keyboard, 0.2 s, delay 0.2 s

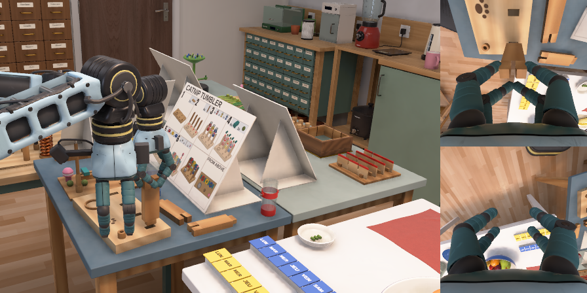R -151 391 686, 0 100 0, -22 0 98, 50, tips 19 -33 131, 19 33 131, -19 33 131, -19 -33 131. L -141 503 1055, 5 100 -7, 81 0 59, 34, tips 19 24 131, 19 -26 131, -19 -6 126, -19 6 126. Base. Camera 661, 1 36 93, 100 -4 0

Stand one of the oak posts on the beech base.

L> a2 f3 s1 x15
